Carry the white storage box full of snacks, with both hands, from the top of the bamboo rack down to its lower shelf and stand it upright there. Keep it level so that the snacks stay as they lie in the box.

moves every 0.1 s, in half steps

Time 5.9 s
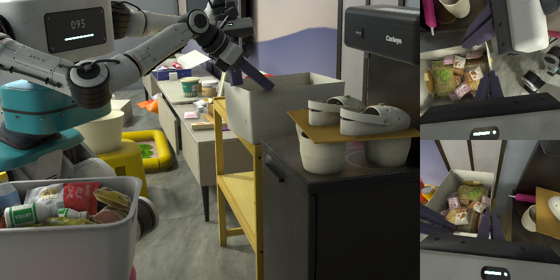C516 R538569610571566526531504405005e435550549 L516571629512597477405504469007e495539710

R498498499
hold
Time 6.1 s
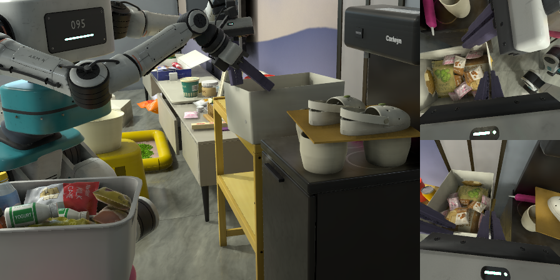C516 R537569610571566526531504405006e434550548 L517571629512597477405504469007e495539710

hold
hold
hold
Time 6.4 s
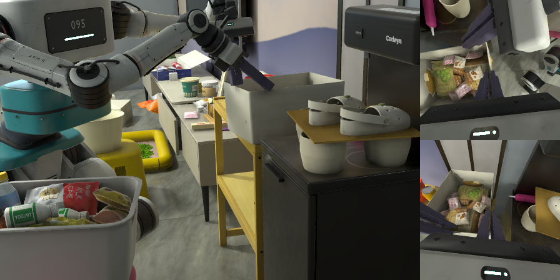C516 R537569610571566526531504405006e434550548 L517571629512597477405504469007e495539710

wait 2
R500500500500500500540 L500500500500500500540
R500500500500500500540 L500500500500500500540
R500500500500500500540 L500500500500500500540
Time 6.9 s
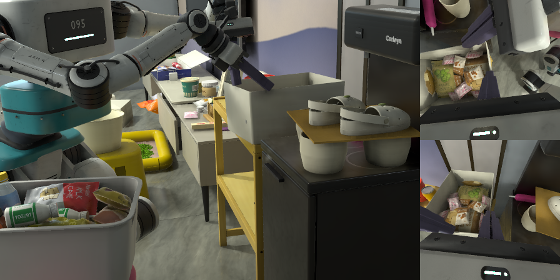C516 R537569610571566526531504405002e434550548 L516571629512597477405504469000e495539710

R500500500500500500540 L500500500500500500540
R500500500500500500540 L500500500500500500540
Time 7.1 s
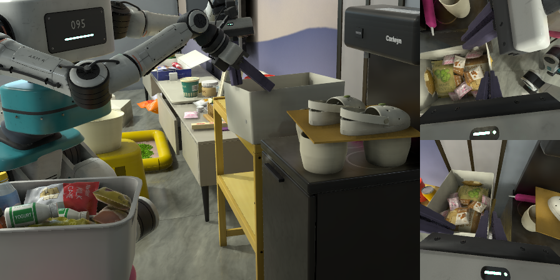C516 R537569610571566526531504405021e434550548 L516571629512597477405504469014e495539710

R500500500500500500523 L500500500500500500529
hold
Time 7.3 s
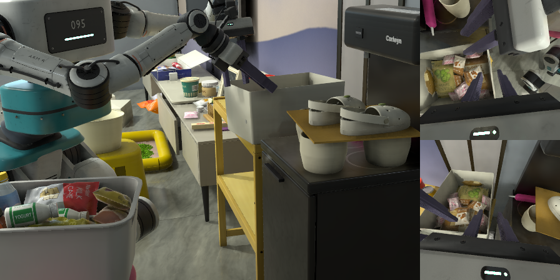C516 R537569610571566526531504405042e434550548 L516571629512597477405504469043e495539710

hold
R500502500
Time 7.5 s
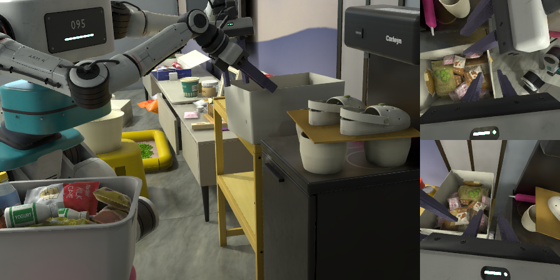C516 R537569610571566526531504405044e434550548 L516571629512597477405504469043e495539710

R494510498497500503500 L498510501496500499500
R487522496493498508500 L495522503494500500500
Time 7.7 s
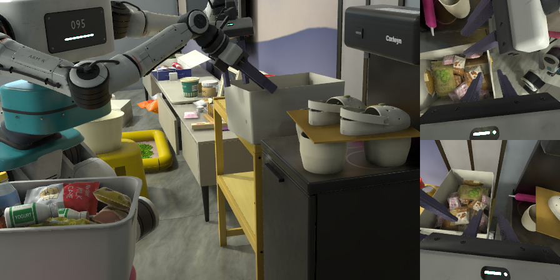C516 R537570610570567525531504405044e434550548 L516571629512596476405504469043e495540711

R490526499493498510500 L497528503494498500500
R502528501493500508500 L501530498494498500500
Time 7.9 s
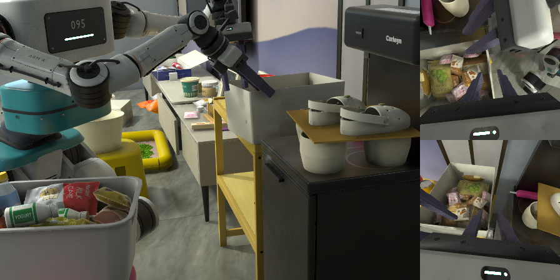C516 R536573610567570524532502405044e435550549 L516575629512596474405503468043e493540714

R506524502 L501524496
R506516500 L501516498
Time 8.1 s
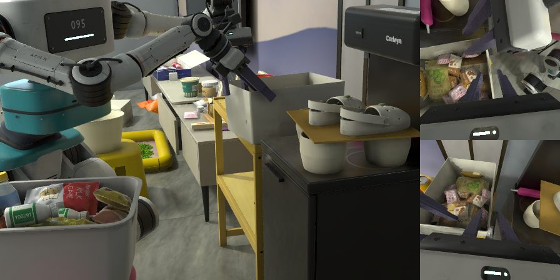C516 R536576610566572523532501405044e435549550 L516577629512595473405503468043e492541715

hold
L500502500
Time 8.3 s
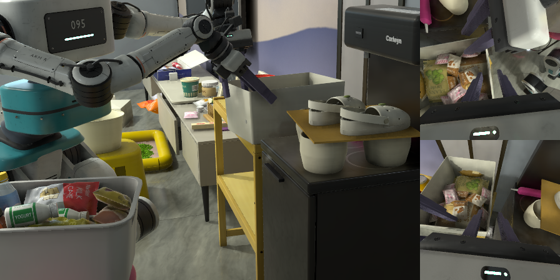C516 R537577610566572523532501405044e435550551 L516578629512595473405503468043e491541716

R499500502500498500460 L500500500500500500460
R499500502500498500460 L500500500500500500460
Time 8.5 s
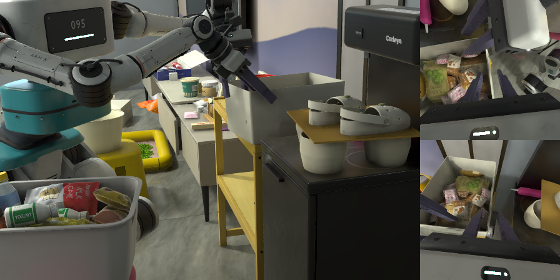C516 R537577610566572523532501405044e435550551 L516578629512595473405503468043e491541716

R500500500500500500460 L500500500500500500460
R501500498500502500468 L500500500500500500465
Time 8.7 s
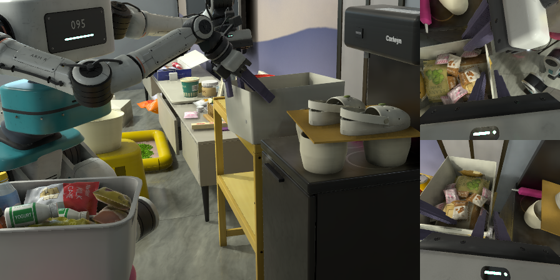C516 R537577610566572523532501405010e435550551 L516578629512595473405503468014e491541716

hold
R500500500500500500500
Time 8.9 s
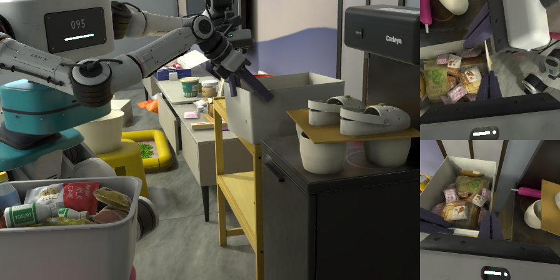C516 R537577610566572523532501405003e435550551 L516578629512595473405503468003e491541716

hold
hold
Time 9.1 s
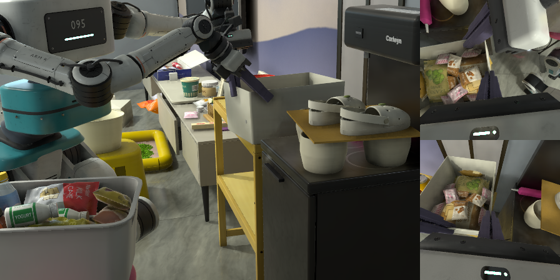C516 R537577610566572523532501405003e435550551 L516578629513595473405503468002e491541716

hold
R501496498 L499496498
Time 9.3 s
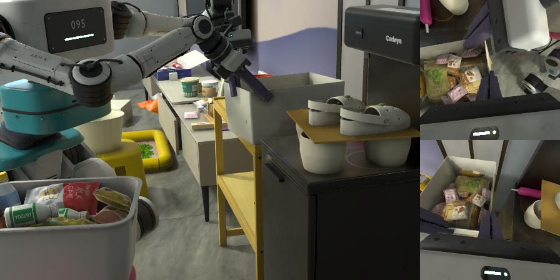C516 R537577610566572523532501405003e435550551 L516578629513595473405503468002e491541716

R501490498502500501500 L499490498
R501480496504500499500 L499478496502500501500
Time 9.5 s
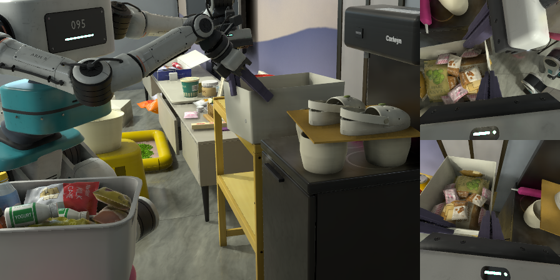C516 R537576610565573523532501405003e435549551 L516577629511596473405502468002e492541715

R501468496507500498500 L499468496504500499500
R501466496 L499468496505500497500
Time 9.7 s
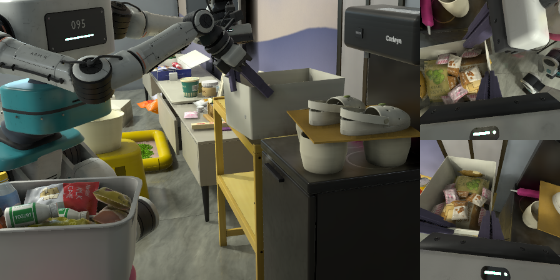C516 R537572609564572524533503405003e436548550 L516574628512596475406503467002e494541712

R499472498506500495500 L501474498
R501482498 L500486500503502497500
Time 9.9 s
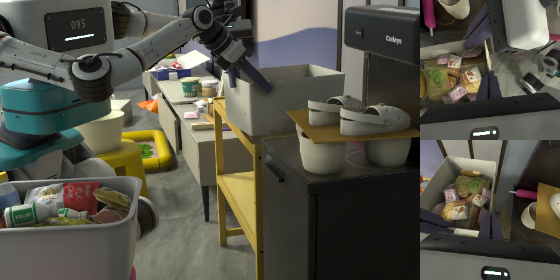C516 R536570609565572525532503405003e436547550 L516571628512596475405503468002e495540711

R500492500506500495500 L500494500
R500496500 L500498500
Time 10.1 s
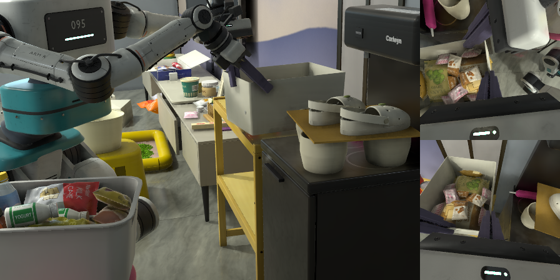C516 R536570609565571525532504405003e436547549 L516571628512596476405504468002e495540710

R500496500503500497500
L500498500500500500500
hold
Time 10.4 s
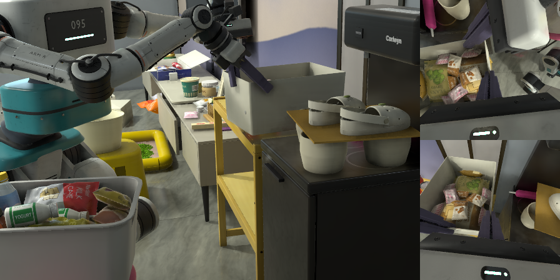C516 R536570609565572525532504405003e436547549 L516571628512596476405504468002e495540710

R489494497503502497500 L490496499
R473488492503504497500 L475492494502504499500
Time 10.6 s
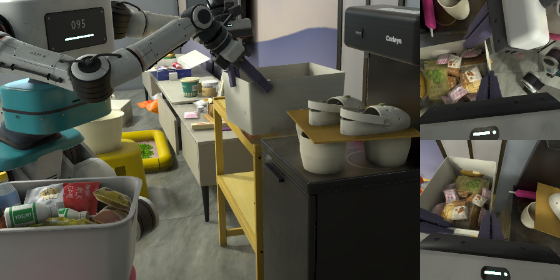C516 R536570608565572524531504405003e435547549 L515571627512596475405504468002e495540710

R443484483503508497500 L448486486502508499500
R413480471503512497500 L420482480502512501500e512484483
